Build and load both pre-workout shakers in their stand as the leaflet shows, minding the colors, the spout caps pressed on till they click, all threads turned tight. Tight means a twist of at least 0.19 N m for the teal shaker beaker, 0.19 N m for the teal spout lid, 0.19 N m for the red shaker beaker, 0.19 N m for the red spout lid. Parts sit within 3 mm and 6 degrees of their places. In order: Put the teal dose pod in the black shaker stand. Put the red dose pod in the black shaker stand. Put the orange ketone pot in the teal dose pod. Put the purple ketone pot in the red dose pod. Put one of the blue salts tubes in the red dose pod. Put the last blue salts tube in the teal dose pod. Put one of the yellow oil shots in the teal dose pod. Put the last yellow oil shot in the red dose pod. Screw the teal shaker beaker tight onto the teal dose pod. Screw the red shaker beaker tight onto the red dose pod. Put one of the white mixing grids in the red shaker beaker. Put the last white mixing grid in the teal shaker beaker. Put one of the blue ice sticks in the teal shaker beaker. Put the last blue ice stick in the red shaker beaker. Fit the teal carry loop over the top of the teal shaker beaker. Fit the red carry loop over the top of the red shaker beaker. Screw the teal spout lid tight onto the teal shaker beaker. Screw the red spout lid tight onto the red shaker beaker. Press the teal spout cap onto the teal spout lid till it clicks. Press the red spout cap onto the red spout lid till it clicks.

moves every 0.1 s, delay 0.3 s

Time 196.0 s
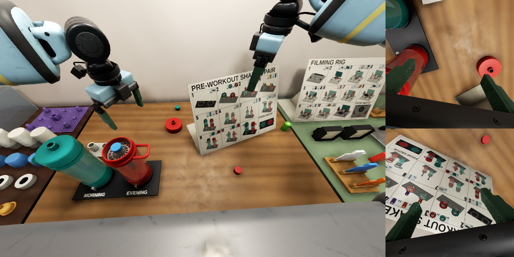C551 R548554346501600501447501415098e603519296 L445575332500600500537500593109e385516281

L531531533501463500500e541516523
L530532533501465500500e542519520
L529535530500468500500e544523518
L526533527501472500500e540524513
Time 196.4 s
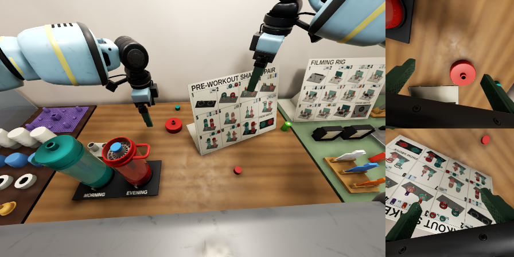C551 R548554346501600501447501415098e603519296 L459587346500600500481500598109e402520293

L521535521501478500500e534525509
L512529514501485499500e523519506
L506522507501490500500
L501511503501495500500
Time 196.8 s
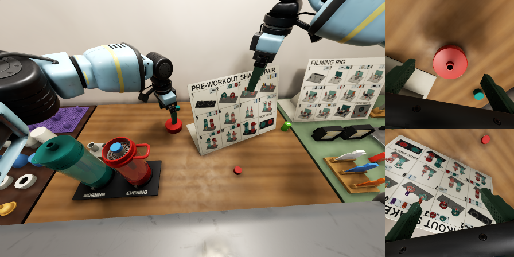C551 R548554346501600500447501415098e603518296 L471601358500600500439500579109e421529301

L500504501
hold
hold
L500506500
